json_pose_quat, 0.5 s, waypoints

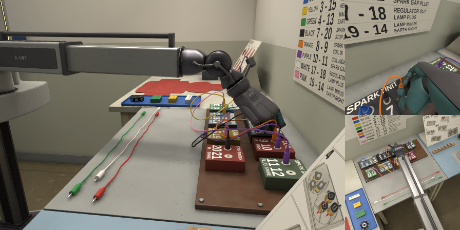R 988 -43 57, 30 44 -84, 66 -74 -15, 0, tips 18 37 105, 20 56 103, 7 32 72, -8 29 66, -17 31 58. Base. Camera 861 -760 314, -19 93 -30, 98 20 -2
{"arm": {"position": [0.988, -0.043, 0.057], "rotation": [0.164, -0.904, -0.324, -0.225], "gripper": 0.000, "thumb": [0.018, 0.037, 0.105], "index": [0.020, 0.056, 0.103], "middle": [0.007, 0.032, 0.072], "ring": [-0.008, 0.029, 0.066], "little": [-0.017, 0.031, 0.058]}, "base": [0.000, 0.000, 0.000]}

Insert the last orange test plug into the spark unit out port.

{"arm": {"rotation": [0.167, -0.903, -0.324, -0.228], "gripper": 0.005, "thumb": [0.017, 0.030, 0.105], "index": [0.019, 0.065, 0.105], "middle": [0.006, 0.036, 0.086], "ring": [-0.009, 0.031, 0.077], "little": [-0.018, 0.032, 0.069]}}
